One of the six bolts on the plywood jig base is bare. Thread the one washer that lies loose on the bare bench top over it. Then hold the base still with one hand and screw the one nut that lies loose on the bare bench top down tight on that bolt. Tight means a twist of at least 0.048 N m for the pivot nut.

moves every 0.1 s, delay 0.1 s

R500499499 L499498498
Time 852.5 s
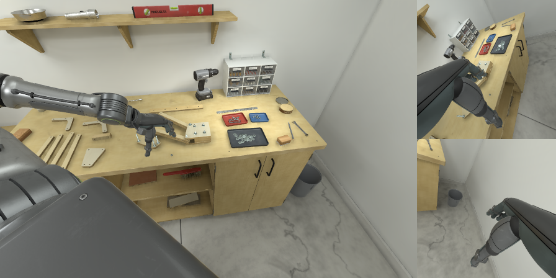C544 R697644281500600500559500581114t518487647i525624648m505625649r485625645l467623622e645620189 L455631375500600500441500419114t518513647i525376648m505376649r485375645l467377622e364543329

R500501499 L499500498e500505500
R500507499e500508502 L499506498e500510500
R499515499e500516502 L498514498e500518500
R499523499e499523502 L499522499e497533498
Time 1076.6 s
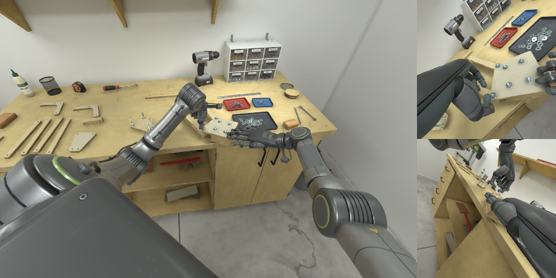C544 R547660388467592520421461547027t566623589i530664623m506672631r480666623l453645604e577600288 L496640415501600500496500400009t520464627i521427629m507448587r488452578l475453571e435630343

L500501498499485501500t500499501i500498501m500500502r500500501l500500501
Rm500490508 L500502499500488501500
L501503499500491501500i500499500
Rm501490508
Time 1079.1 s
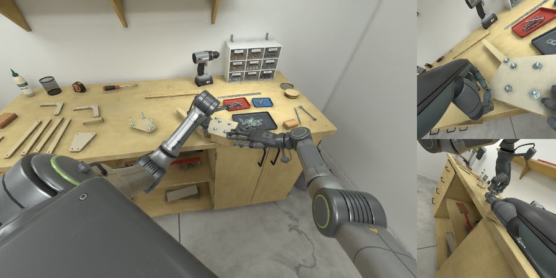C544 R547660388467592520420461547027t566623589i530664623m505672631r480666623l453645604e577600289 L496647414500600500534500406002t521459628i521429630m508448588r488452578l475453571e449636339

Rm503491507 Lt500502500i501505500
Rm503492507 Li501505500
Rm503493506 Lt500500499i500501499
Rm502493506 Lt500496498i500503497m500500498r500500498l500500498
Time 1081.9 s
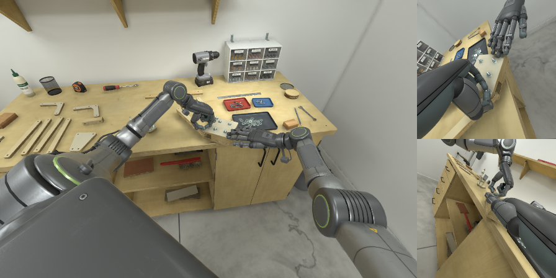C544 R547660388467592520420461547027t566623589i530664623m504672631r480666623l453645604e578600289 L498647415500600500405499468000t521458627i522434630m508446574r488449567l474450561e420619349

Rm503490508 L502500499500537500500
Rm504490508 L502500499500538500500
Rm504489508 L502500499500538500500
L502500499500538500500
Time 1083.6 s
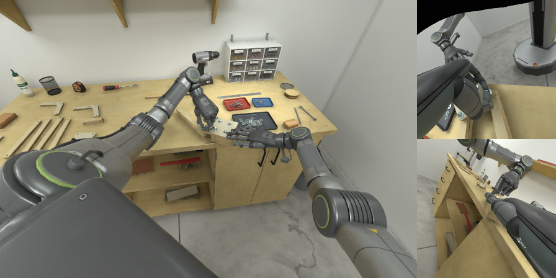C544 R547660388467592520420461546027t566623589i530664623m504672631r480666623l453645604e578600288 L499647414500600500431500572000t521458628i522434630m508446574r488449567l474450561e448607363

Rm502490508 L500499499500496500500
L500499499500492500500t500501500i500498500
Rm502491508 L499498499500484500500t500502500
Rm502490508 L499498499500475500500t500504500i499497500
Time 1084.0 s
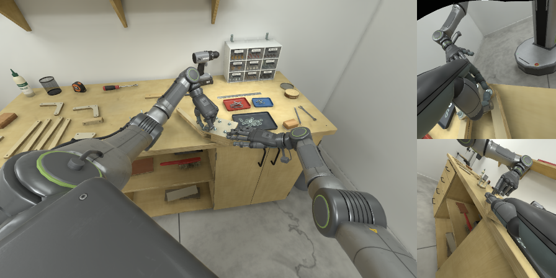C544 R547660388467592520420461546027t566623589i530664623m505672631r480666623l453645604e577600288 L499647414500600500428500569001t521459628i522433629m508446574r488449567l474450561e446607363

L498498500501464500500t500505500i499493500m500501504r500501502l500502502
Rm501491507 L499498500501456499500t500503500m500502508r500501505l501503504
Rm500491507 L498498500501452499500t500501500m500502509r500504506l501502506
L499499499500452499500m500501508r500502507
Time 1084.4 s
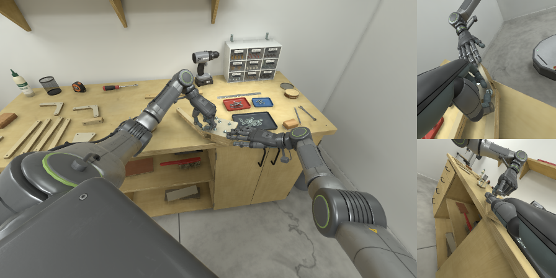C544 R547660388467592520420461547027t566623589i530664623m506672631r480666623l453645604e577600288 L498647415499600500407499537008t521463628i521427629m508447579r488450569l474452563e435611359

Rm499492506 L499499499500453499500m500500506r500500505l500500503
L499499499501454499500m500500503r500499504l500500502
L499499499501454499500m500500502r500500503l500500502
L498499498501455499500l501500502
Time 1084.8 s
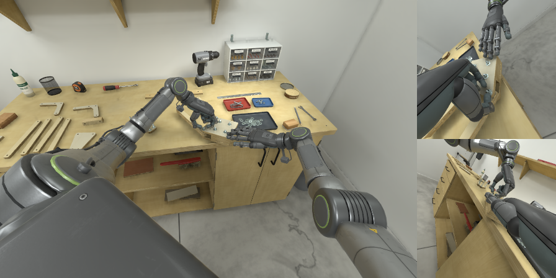C544 R547660388467592520420461546027t566623589i530664623m504672631r480666623l453645604e578600288 L498647415499600499402499481009t521463628i521425629m508449587r488452576l474453568e422617351

Rm501491507 L499499498501455499500l501500502
Rm502490508 L499498498501454499500r500500501
Rm503489508 L499498498501452500500
L499499498501450500500
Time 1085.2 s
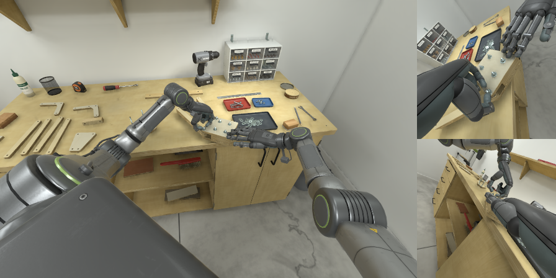C544 R547660388467592520420461546027t566623589i530664623m504672631r480666623l453645604e578600289 L497647415500600499426500432008t521463628i521425629m508449588r488452578l475453570e419622345

Rm503489508 L499499498500447500500
L499499497500445500500
Rm502490508 L500499497500443501500
Rm502491507 L500500496500446502500
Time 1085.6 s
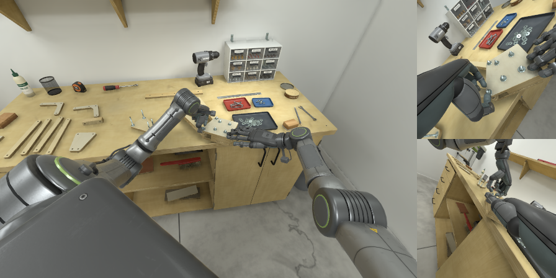C544 R547660388467592520420461547027t566623589i530664623m505672631r480666623l453645604e578600289 L497647415501600500479500402008t521463628i521425629m508449588r488452579l475453570e430631341

Rm501491507 L501500496500453502500
L501500496500464502500
Rm500491507 L501500497500479502500
hold
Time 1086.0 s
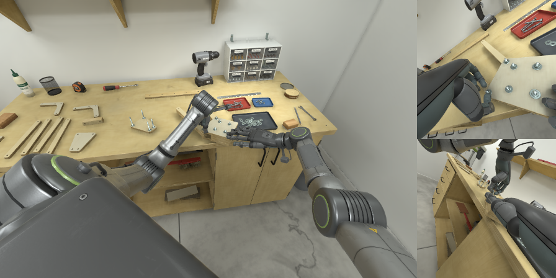C544 R547660388467592520420461547027t566623589i530664623m506672631r480666623l453645604e577600289 L496647414501600501536500407008t521463628i521425629m508449588r488452579l475453570e449636339

Rm500492507
Rm500492507
hold
Rm500490508
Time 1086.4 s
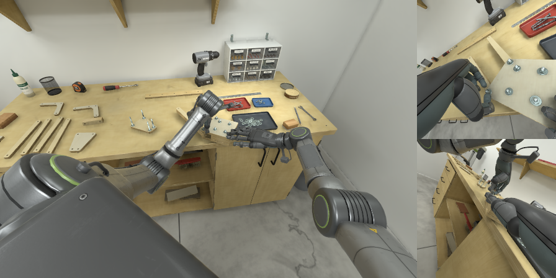C544 R547660388467592520420462547027t566623589i530664623m505673631r480666623l453645604e577600289 L496647414500600500544500410008t521463628i521425629m508449588r488452579l475453570e452636339

Lt499496500i500504500
Li500505500
Rm501490508
Lt500498500i500505500
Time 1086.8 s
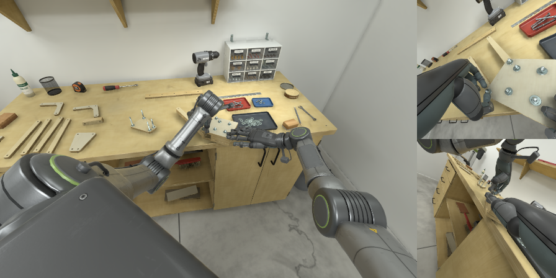C544 R547660388467592520420462546027t566623589i530664623m504673631r480666623l453645604e577600289 L496647414500600500543500410004t520460628i521428630m508449588r488452579l475453570e452636339

Rm502490508 Lt500498500i500505500
Lt500498500i500505500
L500499499t500497500i500501500
Rm502490507 Lt500501500i500501499
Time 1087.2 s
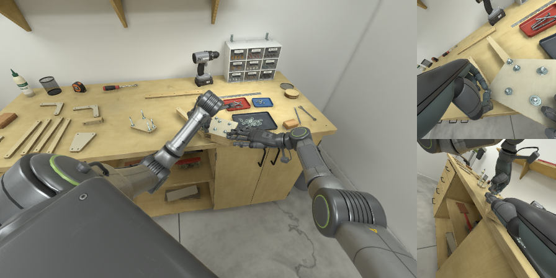C544 R547660388467592520420461547027t566623589i530664623m505672631r480666623l453645604e577600289 L496647414500600500543500410000t520458628i522433630m508449588r488452579l475453570e452636339

Rm502491507 Lt501498499i501503498m500499499r500500499
Li501504498m500500497r500500497l500500497
Rm502489508 Lt501497498i501504498m500500496r500500496
Rm501489508 L500499499500501500500m500500496l500500497
L500499499500506500500m500500496r500500497l500499497
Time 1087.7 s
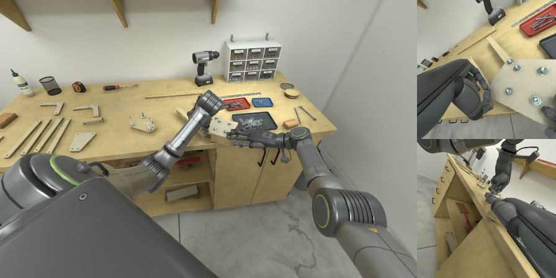C544 R547660388467592520420461547027t566623589i530664623m505672631r480666623l453645604e577600289 L496647414500600500543500410000t521458628i522434629m508448585r488452575l475453568e452636339

L501499499500513500500t500496498i500504498m500500497r500500497
Rm500490508 L501499500500521500500t500495498i500505498m500500497r500500497l501499497
L500499500500528500500i501506498m500500497r500499497l501499497
Rm500491507 L500499500500533499500t501494498m500500496r500499497
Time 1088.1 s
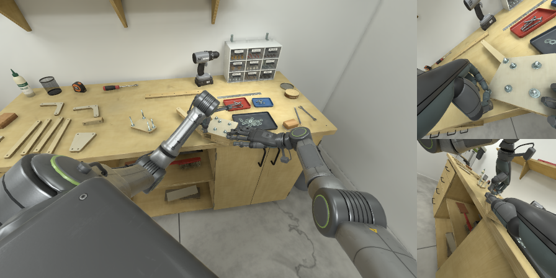C544 R547660388467592520420461547027t566623589i530664623m505672631r480666623l453645604e577600289 L497647414499600500523500403000t520458628i522434629m508448580r489452571l475452564e446635339

L500500500500535499500
Rm501490508 L500500500500535499500m500499497r499499497l500499498
L501500500500535499500
Rm502490508 L501500500500535500500
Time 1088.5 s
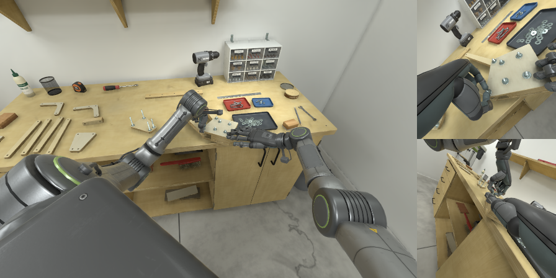C544 R547660388467592520420462547027t566623589i530664623m504672631r480666623l453645604e578600289 L497647415500600500486500401000t520458628i522435630m508448576r488451568l475451562e435633340

L501500500500536500500m500499499r500498499l500500499
Rm503489508 L501500500500536499500
L501500500500535499500
L501500499500535499500
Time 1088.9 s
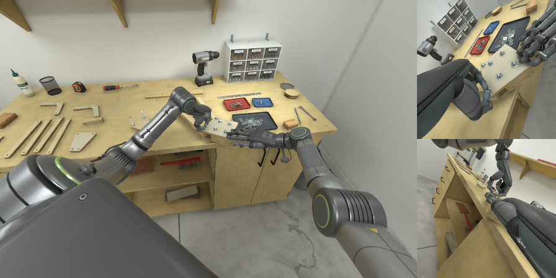C544 R547660388467592520420461547027t566623589i530664623m505672631r480666623l453645604e578600289 L497647415499600500446500416000t520458628i522435630m508446575r488449567l474450560e424627343

L501500500500535499500
L501500500500536499500
Rm502490508 L501500499500535499500
L501500499500535500500
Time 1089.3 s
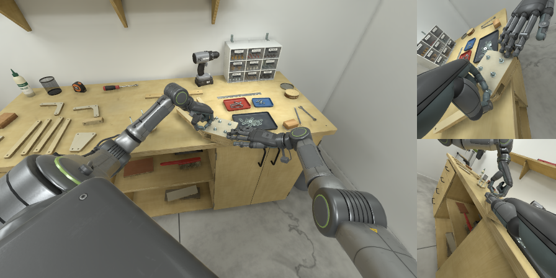C544 R547660388467592520420461547027t566623589i530664623m505672631r480666623l453645604e578600289 L498647415500600500413500450000t520458628i522435630m508446575r488449567l474450560e419620347

Rm501491507 L501500499500535500500
Rm501490508 L501500499499536500500
L502500499499536500500
Rm500490508 L502500499500536500500
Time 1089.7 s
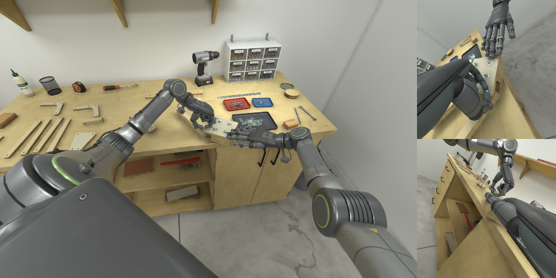C544 R547660388467592520420462547027t566623589i530664623m505672631r480666623l453645604e578600289 L498647415500600500401500485000t520458628i522435629m508446575r488449567l474450560e421617351

Rm500489508 L502500499500535500500
L501500498500535500500
L501500498499536500500
L501500498499536500500
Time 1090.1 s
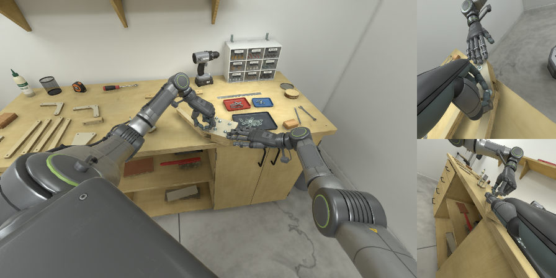C544 R547660388467592520420461547027t566623589i530664623m505672631r480666623l453645604e578600289 L498647415500600501404500528000t520458628i522435629m508446575r488449567l474450560e430613356

Rm501490508 L501500498500535501500
Rm502490508 L501500498500532501500
Rm502491507 L501500498500526501500
Rm502490508 L501500498499518501500
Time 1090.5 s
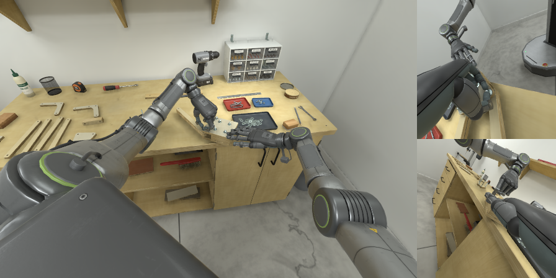C544 R547660388467592520420461546027t566623589i530664623m505672631r480666623l453645604e577600289 L499647414501600500423500564000t521458628i522435629m508446575r488449567l474450560e442609362

Rm502490508
hold
hold
Rm501489508
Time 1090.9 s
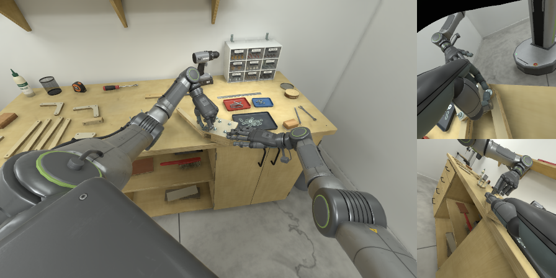C544 R547660388467592520420461547027t566623589i530664623m506672631r480666623l453645604e577600288 L499647414501600500431501572000t521458628i522435629m508446575r488449567l474450560e448607363

Rm500489508 Lt501493497r500499499
Lt501496498i500503499
Rm499489508 Lt500499500i500501500r500501500
Rm499490508 L500499499501497501500t500501500i500499500r500501500
L500499499500494501500
Rm500491507 L500499499500490500500t500502500i500498500
L500498499500482500500i500498500
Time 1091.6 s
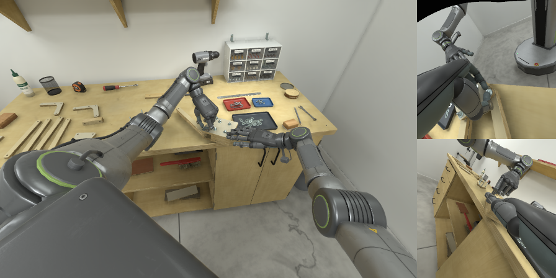C544 R547660388467592520420461546027t566623589i530664623m504672631r480666623l453645604e577600288 L499647414500600500428500569001t521459628i522434629m508446575r488450567l474450560e447607363

Rm501490508 L499498499500473500500t500504500i499495500m500501502r500500502l500501502
L498499500501463500500t500504500i499493500m500501506r500501504
Rm501490508 L498499500501455499500t500503500i499494500m500502509l500501505
Rm502489508 L498499500501452499500t500501500m499501509r500502507l501503505
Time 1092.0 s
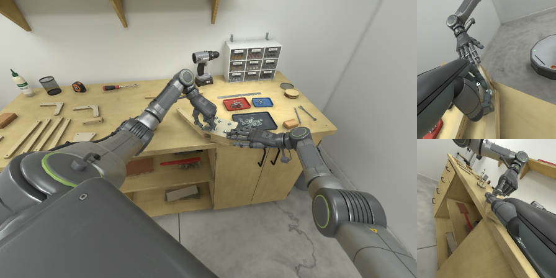C544 R547660388467592520420461546027t566623589i530664623m505672631r480666623l453645604e577600288 L498647414499600500409499541008t521463628i521428629m508448579r488450570l474451562e438610360

L499498499500452499500t500499500m499500507l501502506
L499498499500453499500t500499500m500500503r500500504l501501505
L499499498500454499500m500500502r500500502
Rm501490508 L499499498501454499500r500500502
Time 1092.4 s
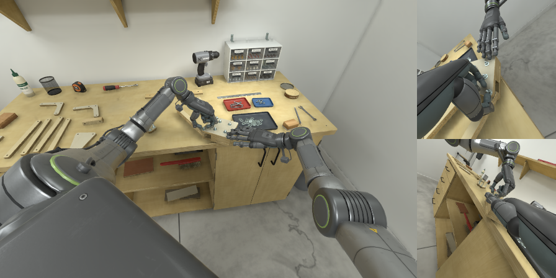C544 R547660388467592520420461547027t566623589i530664623m505672631r480666623l453645604e578600288 L498647415499600499401499485008t521463628i521425630m508449587r488452576l475454569e424616352

Rm501491507 L499499498501455499500r500500502l500500501
L499498498501455499500r500500502
Rm501491507 L499499498501454500500
Rm501492507 L499499498501451500500
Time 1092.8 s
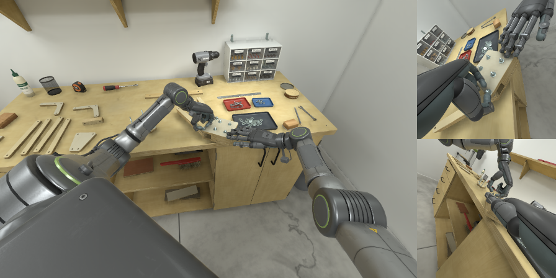C544 R547660388467592520420462547027t566623589i530664623m505672631r480666623l453645604e578600289 L497647415500600499423500436008t521463628i521425630m507449588r489452578l474454571e419621346

L499499498501449500500
L499499498501446500500
Rm500490508 L500499497500445501500
L500499497500443501500
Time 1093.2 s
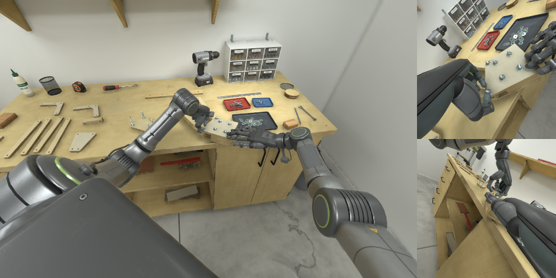C544 R547660388467592520420462547027t566623589i530664623m505673631r480666623l453645604e578600289 L497647415501600500475500403008t521463628i521425630m507449588r489452579l474454571e427629341

L501499496500447501500
L501500496500455501500
L501500496500467502500
hold
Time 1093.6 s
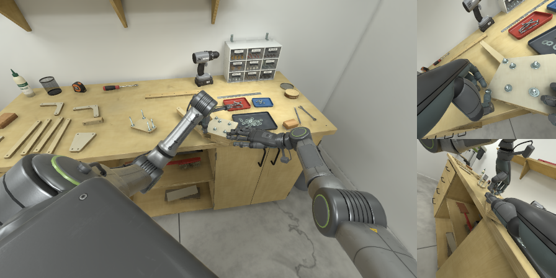C544 R547660388467592520420462546027t566623589i530664623m505673631r480666623l453645604e577600289 L496647414502600501534500406008t521463628i521425630m507449588r489452579l474454571e446635339

L500500498499492502500
L500500499499498501500
Rm501489508
hold
